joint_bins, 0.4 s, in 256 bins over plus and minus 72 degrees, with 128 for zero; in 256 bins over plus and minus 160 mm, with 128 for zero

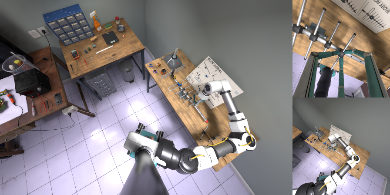R joints 75 58 -68 95 -100 100 -16, 521 -296 112, -3 -4 -100, -63 -77 5, 19, tips 0 -12 198, 15 10 199, -15 9 199. Torso joints 336. Base. Camera 70 11 1036, 33 14 -93, 36 -93 -1

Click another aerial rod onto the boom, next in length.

126 127 127 126 127 126 126 24 128 128 128 128 128 128 128 128 128 128 128 128 128
